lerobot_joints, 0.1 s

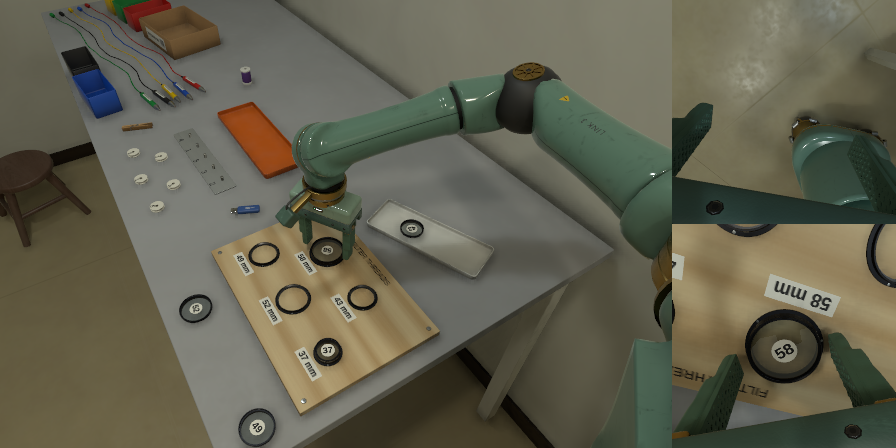R joints 101 54 -103 86 116 -90 153, 559 -361 37, 0 -1 -100, 100 -9 0, 70. L joints 73 67 -63 105 117 -114 73, 483 377 71, 0 0 -100, 0 -100 0, 110. Torso joints 232. Camera 319 141 658, 28 -64 -72, -92 -39 -2
{"right_j1.pos": 100.8, "right_j2.pos": 54.4, "right_j3.pos": -102.6, "right_j4.pos": 85.5, "right_j5.pos": 116.2, "right_j6.pos": -90.4, "right_j7.pos": 153.2, "right_grip.pos": 64, "left_j1.pos": 73.4, "left_j2.pos": 67.3, "left_j3.pos": -62.8, "left_j4.pos": 105.5, "left_j5.pos": 116.9, "left_j6.pos": -113.6, "left_j7.pos": 72.8, "left_grip.pos": 100, "t1.pos": 232.2}

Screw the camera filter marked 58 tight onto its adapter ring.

{"right_j1.pos": 104.9, "right_j2.pos": 55.2, "right_j3.pos": -102.1, "right_j4.pos": 86.9, "right_j5.pos": 120.1, "right_j6.pos": -95.5, "right_j7.pos": 155.3, "right_grip.pos": 64, "left_j1.pos": 73.4, "left_j2.pos": 67.3, "left_j3.pos": -62.8, "left_j4.pos": 105.5, "left_j5.pos": 116.9, "left_j6.pos": -113.6, "left_j7.pos": 72.8, "left_grip.pos": 100, "t1.pos": 232.3}
